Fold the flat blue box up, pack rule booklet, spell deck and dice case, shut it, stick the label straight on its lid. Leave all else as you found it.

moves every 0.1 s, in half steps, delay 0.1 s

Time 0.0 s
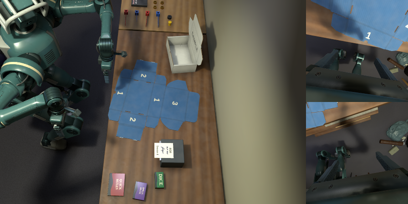C559 R419795391499600500495500400110e350756366 L460815478501600500494500400110e449766552

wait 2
R503502500503500500500
R507506501506502500500e505514494
R510512504510504498500e507522493
R514516505514504497500e508530491
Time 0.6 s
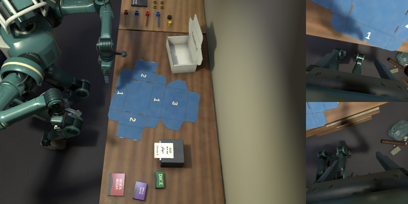C559 R420796391499600503494503400110e351757365 L460815478501600500494500400110e449766552

R520520508517504496500e514540488
R527522512518506498500e521544486
R533524517520504496500e528548488
R538526524521504498500e535548489
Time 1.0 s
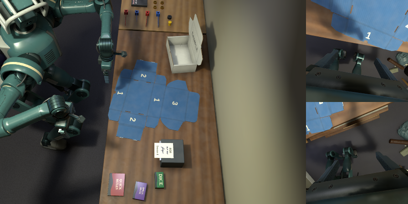C559 R425801393502599516490516402110e354765363 L460815478501600500494500400110e449766552

R545526531523502499500e546548488
R551526539521500501500
R556524546518496501500
R557520553514494502500e572530501 Le499500499
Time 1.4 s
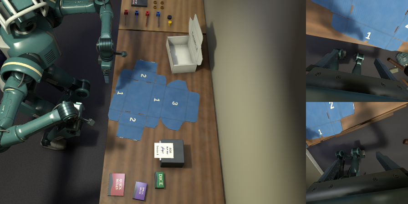C559 R435806401502595531490531406110e363775361 L460815478501600500494500400110e449766552

R559514557510494504500e578516507 Le500502500
R559508560506494503500e581504509
R556508560502492504500e583494516 Le500502500
R553504557496492504500e582482521 Le500504500
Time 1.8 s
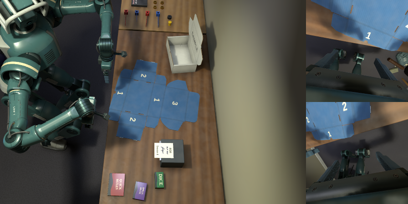C559 R447809413498593538493537407110e380779362 L460815478501600500494500400110e449766552

R552498553490492502500e577470525 Le500504500
R549494548486494501500e569456528
R544492538483496501500e564452531
R541488530480498498500e554448533
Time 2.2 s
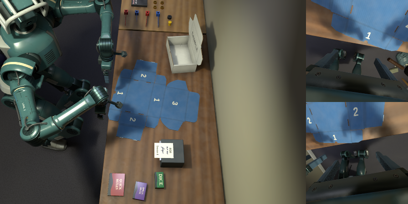C559 R458808424494595530498530405110e397773367 L460815478501600500494500400110e449767552

R536486523479500497500e541442532
R533484514479502497500e532440533
R530484506479504497500e528448531
R527484500480504495500e518452528
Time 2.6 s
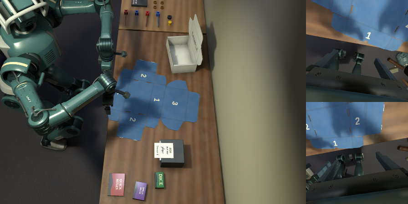C559 R466806428496599514498514401110e407761375 L460815478501600500494500400110e449767552

R521484498483504495500e512458525
R517484496486504495500e508464521
R513488495490504496500e505474515
R507492495493502499500
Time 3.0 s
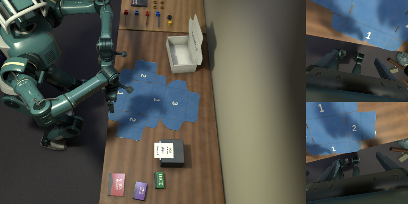C559 R470802427499600502495502400110e410752380 L460815478501600500494500400110e449767552

R501496499496500499500
R500498500499500499500
R500500500
hold
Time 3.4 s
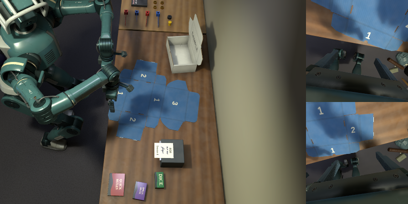C559 R470801427500600500494500400110e410750381 L460815478501600500494500400110e449767552

hold
E510501
E535504
E568507
E600511
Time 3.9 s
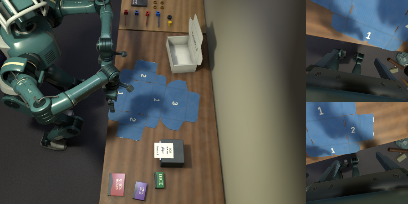C559 R471802427500600500494500400110e410750381 L460815478501600500494500400110e449767552

E620513
E623513
E609512
E578508
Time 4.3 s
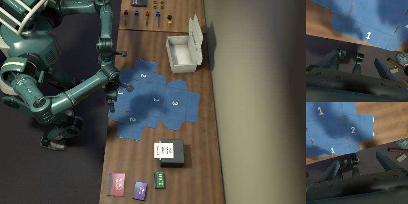C559 R471802427500600500494500400110e410750381 L460815478501600500494500400110e449767552

hold
hold
hold
hold
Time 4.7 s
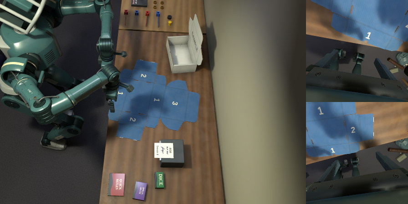C559 R471802427500600500494500400110e410750381 L460815478501600500494500400110e449767552

hold
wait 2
B503498497
B511491487
B522482476
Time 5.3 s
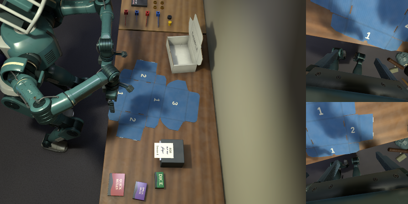C559 R471801426500600500494500400110e410750381 L460815477501600500493500400110e450767552

B529475468
B530474466
B525479471
B515488483
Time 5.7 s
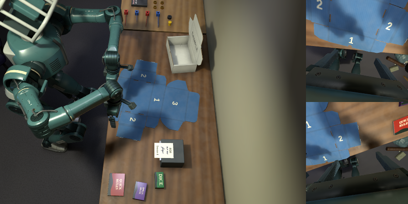C559 R475802405500600500484500401110e411750367 L469815456501600500484500401110e464767534

hold
hold
hold
hold
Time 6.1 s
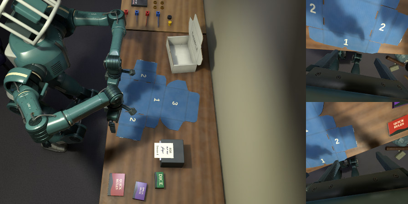C559 R475801401500600500483500402110e410750362 L470815452501600500483500402110e469767527

hold
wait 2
R500510500e500510500 L500510500e500510500
R500528500e500528500 L500528500e500528500
R500544500e500542500 L500544500e500542500
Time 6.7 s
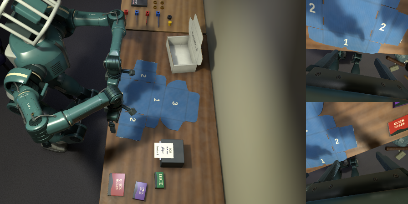C559 R475803401500600500483500401110e410751362 L470816452501600500483500402110e469768528

R500550500e500546500 L500550500e500548500
R500548500e500546500 L500548500e500546500
R500542500e500544500 L500542500e500544500
R500528500e500534500 L500526500e500532500
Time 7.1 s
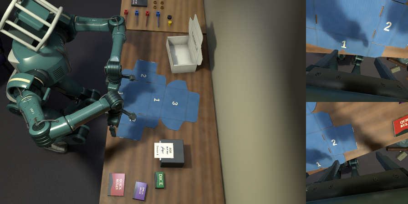C559 R475814401500600500483500401110e410760362 L470827452501600500483500402110e469777528

hold
hold
R500498500
hold
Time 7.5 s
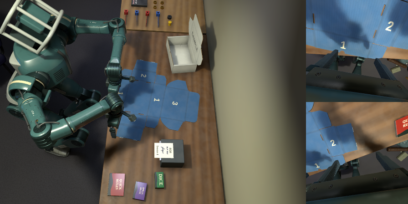C559 R475816401500600500483500402110e410765362 L470829452501600500483500402110e469781528

L500502500
R517506505500500500460 L514500512500500500460
R558516516500500500460 L548496542500500500460
R594526528500500500460 L577494570500500500460
R609530534500500500460 L587494580500500500460
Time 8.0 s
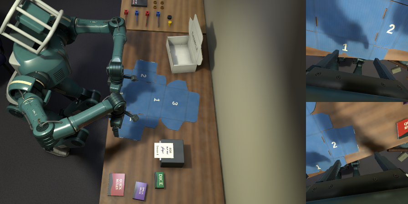C559 R480817402500600500483500402097e415765365 L475828456501600500482500402101e469781531

R609534532500500500460 L587494580500500500460
R606540528498500500460e580524588 L587492580500500500460
R598552524498500500460 L587492580500500500460
R579574513500500498460 L587492580500500500460
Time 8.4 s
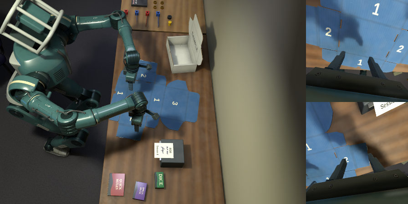C559 R503825409499600500483500402061e433769382 L493827473500600500482500402065e469782544

R553580501500500498460 L587494578502500500460
R526548496500500498460 L587494578502500498460
R508514499500500498466 L587494578500500498462
L589500578
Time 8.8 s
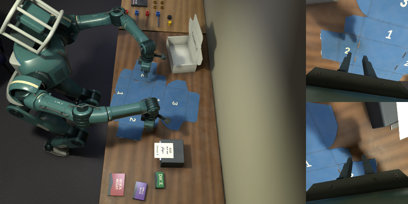C559 R515838411499600500482500402025e442778392 L512825490500600500482500402029e468783551

L584522564
L571560536
L551574513
L527548501
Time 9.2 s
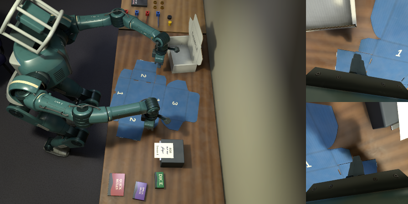C559 R515838411499600500483500402000e442778392 L529830503500600499482499402000e469785549

L508514499502500498500
hold
hold
R503528504 L500528500
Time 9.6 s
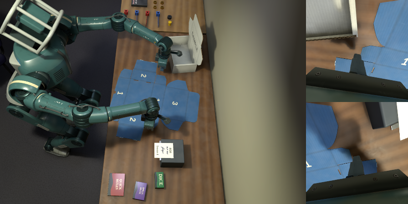C559 R515838411499600500483500402000e442778392 L533836504501600500482500402000e470788546

R503552508500498500500 L500552500
R503552508 L500550498
R501530506 L499528496
R502512512 L498512486
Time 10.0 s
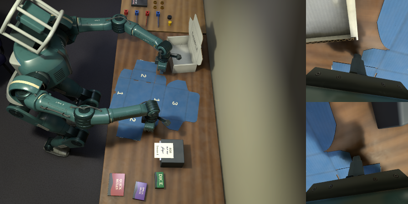C559 R515846412499600500483500401000e443782393 L533844504501600500482500402000e470792546

R503504520 L497506480
hold
L498504490
R501496506 L498500490
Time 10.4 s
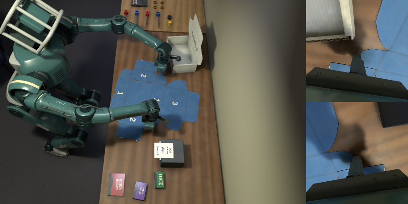C559 R516847414499600499483499401000e444783394 L532845502501600501483501401000e470792545

R501490506 L498492490
R501480508 L498482488
R500472512 L498472486
R501470516 L497470484
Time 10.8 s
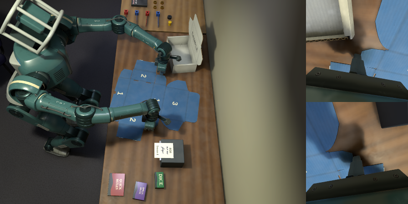C559 R516846413499600499483499401000e444782394 L533843502501600501483501402000e470791544

R503470520 L495470483
R504472522 L494474479
R504478522 L496476478
R501486506 L498484490
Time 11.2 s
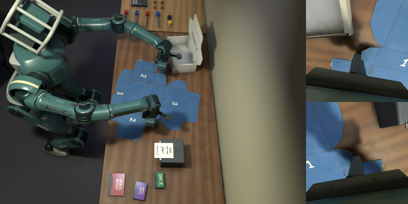C559 R516839415499600499483499401000e444779396 L532837500501600501483501401000e470788543

R498498490 L501498508
R496524474 L504526524
R495546470 L505546530
R496540478 L503538520
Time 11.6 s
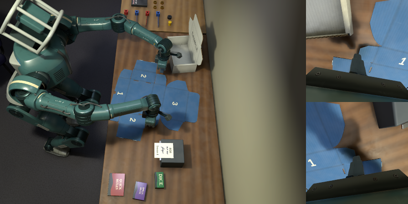C559 R516839414499600500483500401000e443779395 L532837501501600500482500402000e470788544

hold
hold
hold
R500510502 L500508498
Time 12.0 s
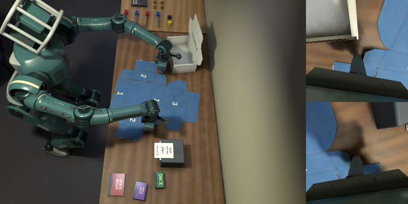C559 R515844411499600500483500401000e443782393 L533842504501600500482500402000e470791546

R501516506 L499516494
R502516510 L500516488
R504504513502500500500 L499504484498500500500
R503482518512500498500 L497482480488500502500
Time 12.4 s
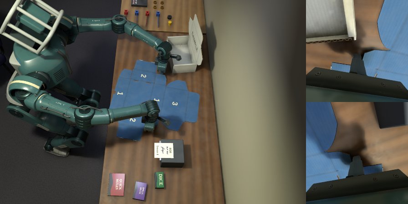C559 R515847413499600500483500401000e443783393 L533844503501600500482500402000e470792545

R504464524522500496500 L496464478478500502500
R505460532530500495500 L495460468470500503500
R507468539532500495500 L493466463468500505500
R506478544534500496500e494502489 L492476457467500508500
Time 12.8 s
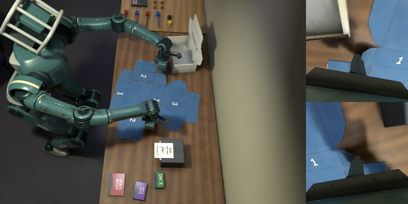C559 R516841417502599513483513402000e442782391 L532838498500599487483487402000e470791547

R507484550532498496500 L491484451468500505500
R510488555520500497500 L490490445478500504500
R511498563508500499500 L487498437
R511516565 L489516435
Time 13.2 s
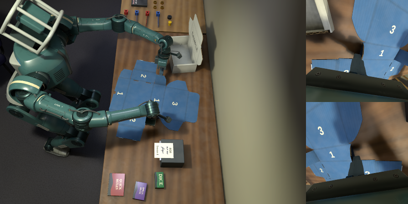C559 R518837426504594533484533407000e442783391 L530834489496594467484466407000e470793547

R513530561 L489532439
R512540557 L490540443
R509538553 L491536449
R506522533 L495522468
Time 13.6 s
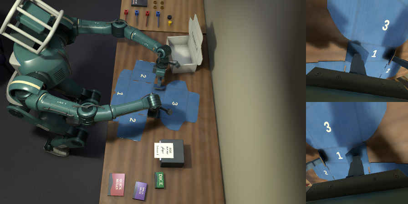C559 R520842440504594533484534407000e446786399 L528840475495594466483466407000e470795539

R501502508 L498502490
R497464482 L503464516
R491424459 L507426539
R482408442494500499500 L503410562506500497500
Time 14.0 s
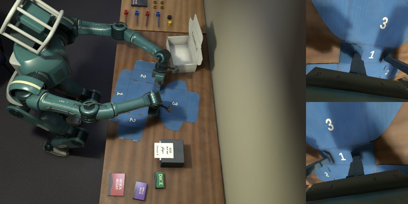C559 R521842442504594533484534407000e447786401 L527840473495594466483466407000e470795537

R468424433488500502500 L493422574512500498500
R448454424486500502500e460454432 L477452589516500499500e491466575
R430480423484500503500 L460480594516500499500
R411502444485500505500 L435502582516500497500
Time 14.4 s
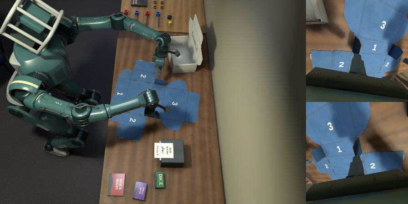C559 R514826428504596527484527405000e440776390 L526824488497596473483473405000e469786549

R399514469485500505500 L416512563516500497500
R392520486484500503500 L403518549516500499500
R389520495484500503500e442484445 L398520542514500500500
R390520499485500505500e448482458 L397522538514500500500
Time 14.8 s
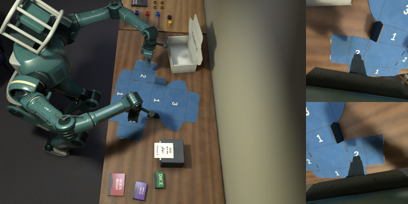C559 R494828420502599515483515403000e427771373 L509825503499599484483484403000e463786569

R392522500485500505500e453486466 L399524536516500499500
R404538498485500505500e465496474 L410538532516500499500
R422550497487500504500 L428548527514500500500
R455536500490500504500 L458538515510500500500
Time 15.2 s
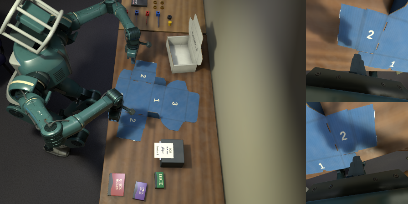C559 R471833419500600504483504402000e417769365 L489831511501600495483496402000e456788581

L485514505
hold
R500500500
R500506500 L500504498
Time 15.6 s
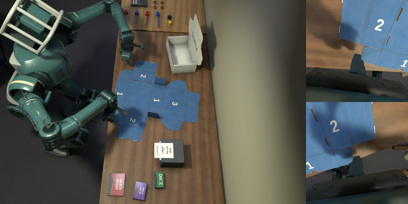C559 R466838419499600499483499401000e416770364 L484836513501600500483500401000e455789583

R502530500 L499528496
R502554498500498500500 L499552492
R502550500 L499548492e502514500
R501530504 L499530492e503504495
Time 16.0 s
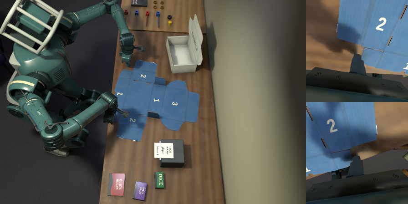C559 R466844419499600499483499401000e417772364 L483842512501600500483500401000e456792583

R502512514 L498512488
R503506520 L497504480
R503506518
R502504510 L499502492498500500500
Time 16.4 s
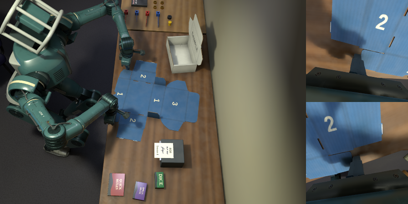C559 R466847420499600499484498401000e419773365 L483845510501600500483501401000e457792581

R502500510 L499498494
R502494510 L499492494
R502482512 L499480492
R502470514 L498472488
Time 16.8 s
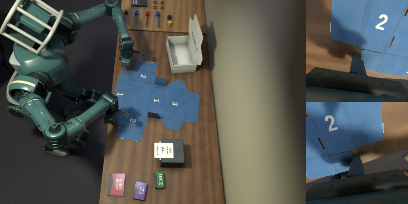C559 R466847421498600498484498401000e420773365 L483845510501600501483501401000e457792581

R503468518 L497470484
R503472518 L497470482
R504472522 L496472478
R504476522e504484510 L496478478
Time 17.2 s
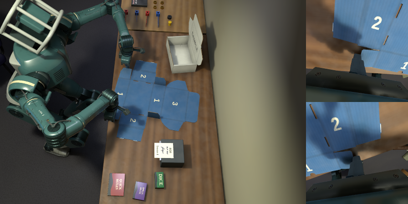C559 R466841422499600498484498401000e420771366 L483839509502600501484501401000e458789579

R501486508 L499486492
R499498492 L502500510
R496524476 L504526524
R495546470 L505544530
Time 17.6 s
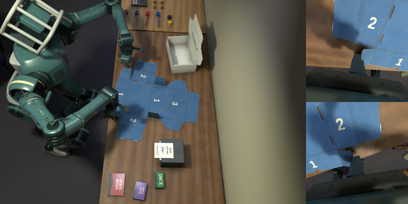C559 R466838423499600499484499401000e419769367 L483836508501600500483500401000e458788579

R497538480 L503536520
R499514492 L501514508
hold
hold
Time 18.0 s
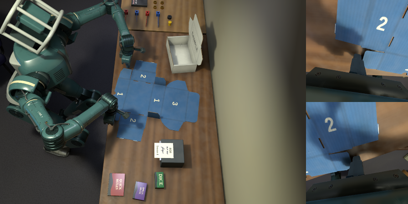C559 R466844419499600500484499401000e417773364 L483842512501600500483500401000e455791583

R502508502 L499508496
R505516505 L498516490
R504516511 L498516486
R503504516502500500500 L497506484498498500500
